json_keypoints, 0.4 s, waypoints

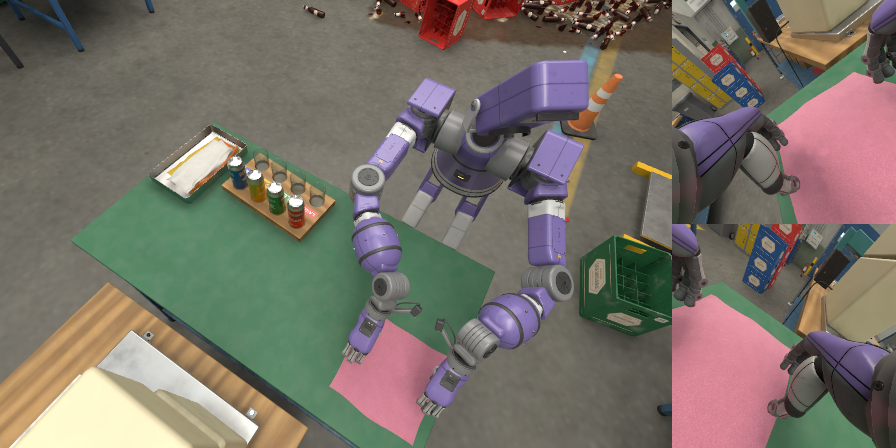R 710 -2 48, 1 0 -100, 100 -1 1, 51, tips 15 14 125, 21 80 125, 4 80 125, -13 81 121. L 713 192 49, 1 1 -100, -100 1 -1, 50, tips 15 -14 124, 21 -80 125, 4 -80 126, -13 -81 122. Base. Camera 975 2 1035, -48 -23 -85, -53 84 6
{"right": {"points": [709.0, -2.2, 167.9, 674.4, -1.9, 47.7, 745.0, -2.7, 48.2], "thumb": [15.3, 14.4, 124.6], "index": [21.0, 79.9, 125.3], "middle": [4.1, 80.0, 125.4], "ring": [-12.8, 80.6, 121.4]}, "left": {"points": [711.9, 190.8, 169.2, 677.3, 192.1, 49.0, 747.8, 191.1, 49.4], "thumb": [14.9, -14.3, 124.3], "index": [21.2, -79.8, 125.2], "middle": [4.4, -79.9, 125.7], "ring": [-13.0, -80.7, 121.9]}, "base": [0.0, 0.0, 0.000]}

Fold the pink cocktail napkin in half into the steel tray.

{"right": {"points": [713.4, -1.8, 137.8, 679.5, -1.5, 17.4, 750.1, -2.3, 18.2], "thumb": [15.4, 15.2, 124.7], "index": [21.0, 80.1, 125.3], "middle": [4.1, 80.1, 125.4], "ring": [-12.7, 80.8, 121.4]}, "left": {"points": [716.3, 190.4, 138.5, 682.4, 191.5, 18.1, 752.9, 190.6, 18.9], "thumb": [15.0, -15.1, 124.3], "index": [21.2, -80.0, 125.3], "middle": [4.4, -80.0, 125.7], "ring": [-13.0, -80.1, 121.9]}, "base": [0.0, -0.2, -0.001]}
